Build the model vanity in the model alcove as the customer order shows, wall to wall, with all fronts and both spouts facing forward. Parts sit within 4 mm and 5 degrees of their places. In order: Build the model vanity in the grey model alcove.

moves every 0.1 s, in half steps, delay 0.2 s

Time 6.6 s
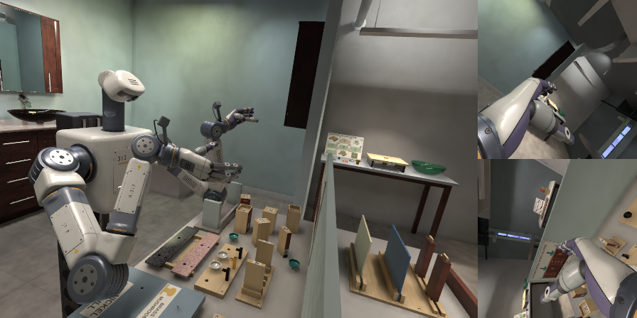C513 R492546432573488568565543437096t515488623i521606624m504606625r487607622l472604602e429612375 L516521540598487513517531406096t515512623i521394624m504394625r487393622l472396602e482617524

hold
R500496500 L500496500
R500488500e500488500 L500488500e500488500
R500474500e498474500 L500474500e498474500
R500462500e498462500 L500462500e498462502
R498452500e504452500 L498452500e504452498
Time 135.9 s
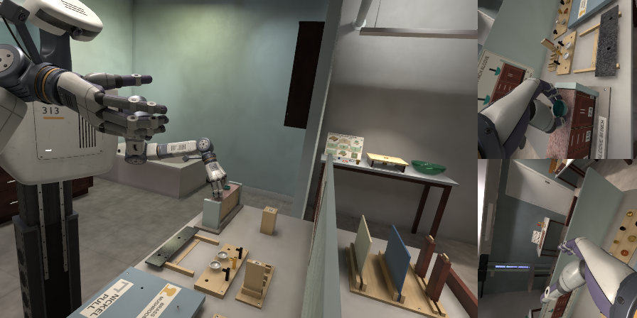C513 R460506361588488546546543422096t515488623i521606624m504606625r487607622l472604602e384572324 L484610516524596510460500592033t514477624i524429625m506429625r490457556l478459551e386578537

L498508499502500499500
L500506500
L500504500
hold
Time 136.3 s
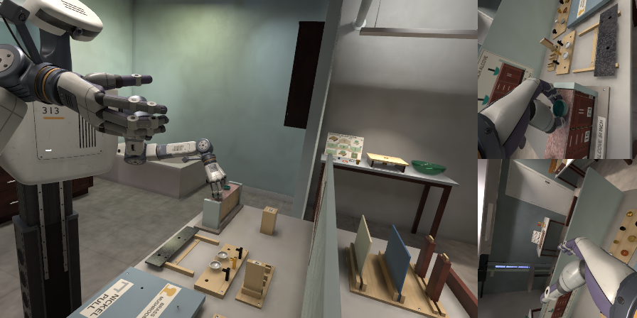C513 R460506361588488546546543422096t515488623i521606624m504606625r487607622l472604602e384572324 L483612516525596511460500592033t514477624i524429625m506429625r490457556l478459551e386579536

hold
Lt501492498i500504499m500504499
Lt500499500i500500501m500501500
Lt500502500i500498500m500498500
L500502500500500500500t500503500i500495500m500495500
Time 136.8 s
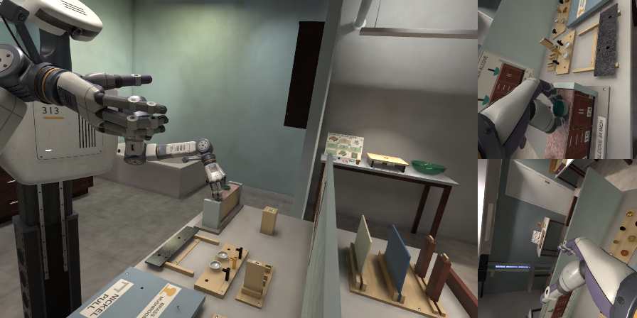C513 R460506361588488546546543422096t515488623i521606624m504606625r487607622l472604602e384572324 L483612516525596511460500592033t514478624i524429625m506429625r490457556l478459551e386579536

Lt501507500i500491500m500492500r500501502l500501501
Lt501507500i500489501r500502504l500501504
Lt501504500i500489501r500501503l500501503
Li501491500r500501506l501501505
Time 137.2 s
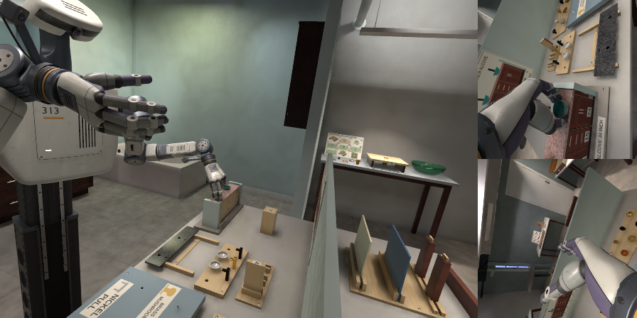C513 R460506361588488546546543422096t515488623i521606624m504606625r487607622l472604602e384572324 L483612516525596511460500592042t514482624i523426625m506424625r490457557l478459552e386579536

Li501493500
Lr500501505l501501504
Lr500500502l500500502
Li501498500r500500502
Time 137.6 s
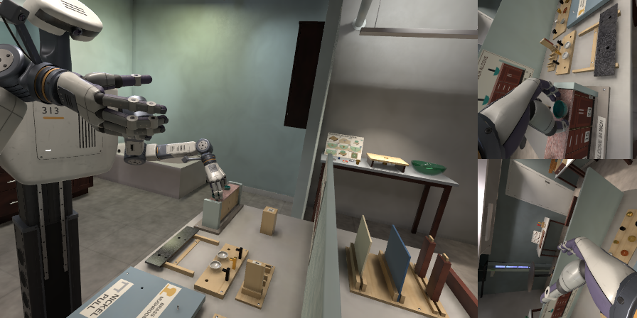C513 R460506361588488546546543422096t515488623i521606624m504606625r487607622l472604602e384572324 L483612516525596510460500592052t515486624i524417625m506421625r490459563l479460557e386579536

Li501499500
L500500500i501500500
L498484499
L496464499i500501500
L495444497i499504500e510506497
L493434496e515512496
